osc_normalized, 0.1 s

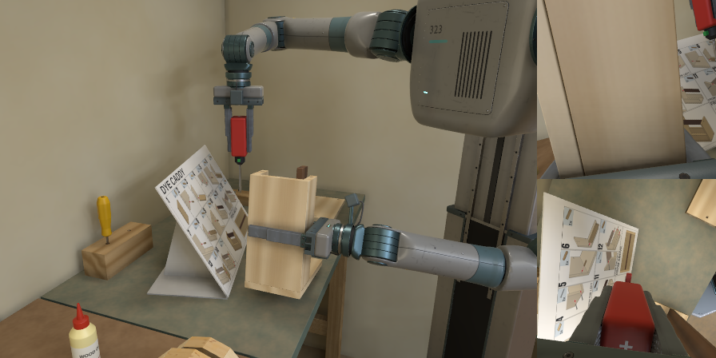R 432 -424 288, 0 0 -100, -85 53 0, 42. L 496 -160 168, 67 -74 0, -73 -67 -13, 75. Base. Camera 863 587 538, -44 -85 -30, -89 46 0

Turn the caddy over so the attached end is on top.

[0.000, 0.000, 0.000, 0.000, 0.000, 0.000, 0.51, -0.007, -0.007, 0.052, 0.078, -0.083, -0.003, 0.46, 0.000, 0.000, 0.000]
